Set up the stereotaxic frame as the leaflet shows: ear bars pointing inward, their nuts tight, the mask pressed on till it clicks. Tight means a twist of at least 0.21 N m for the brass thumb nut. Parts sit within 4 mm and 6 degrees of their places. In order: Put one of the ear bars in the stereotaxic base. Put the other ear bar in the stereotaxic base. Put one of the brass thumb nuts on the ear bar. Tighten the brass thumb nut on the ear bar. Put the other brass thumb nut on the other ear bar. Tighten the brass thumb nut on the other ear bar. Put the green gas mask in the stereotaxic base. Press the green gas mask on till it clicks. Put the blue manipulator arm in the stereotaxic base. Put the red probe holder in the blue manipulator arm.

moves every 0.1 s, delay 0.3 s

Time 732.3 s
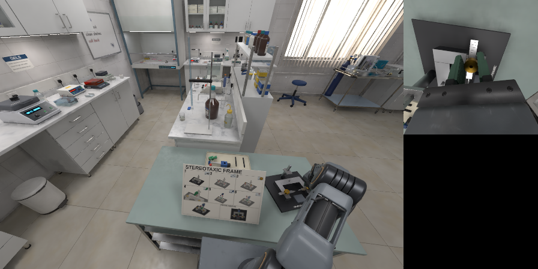C539 R663691363528595515548500412027e600592309

hold
R500500499499500502500
R499500499496500507500
R498500499494500512500
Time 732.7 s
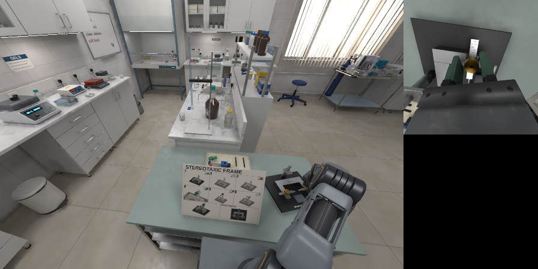C539 R662691363527595515547500412036e600592309

R498501499493500514500
R498501499493500513500
R498501499494500511500
R498500499496500508500
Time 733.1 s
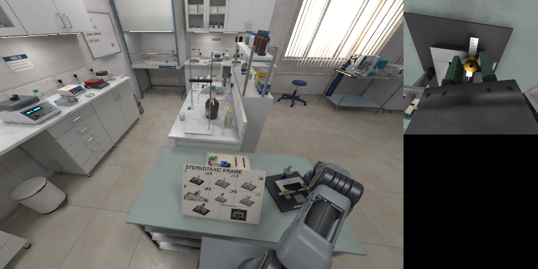C539 R662691363515599508547500412036e601596309

R499500499498500504500
hold
hold
R500500500500500500464
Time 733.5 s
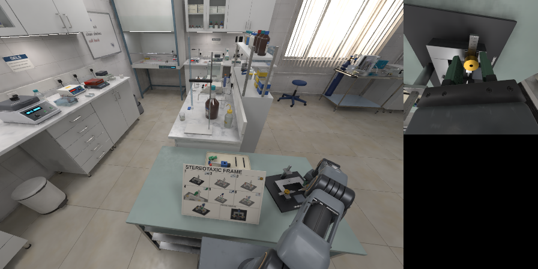C539 R661691362500600500548500412036e603606310

hold
R501500500
hold
hold
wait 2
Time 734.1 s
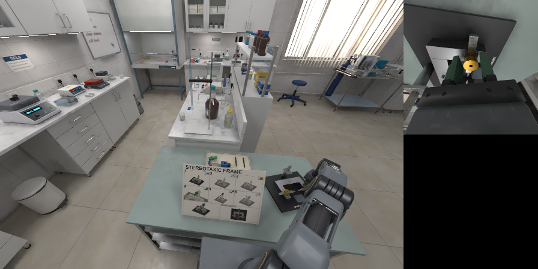C539 R661692362500600500548500412032e604608310

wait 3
R500501500
hold
hold
R500501500500517500500
R500501500500534500500
R500501500500545500500
R500501500500553500500
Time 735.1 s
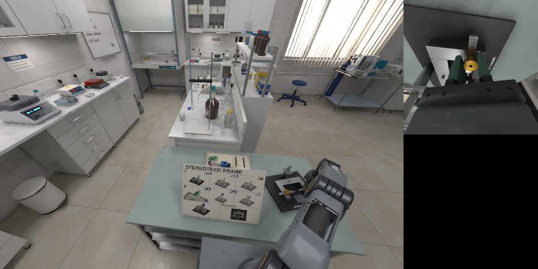C539 R661692362500600500548500412027e604608310

R500501500501556500500
R500501500501556500500
R500501500501557500500
R500501500501557500500
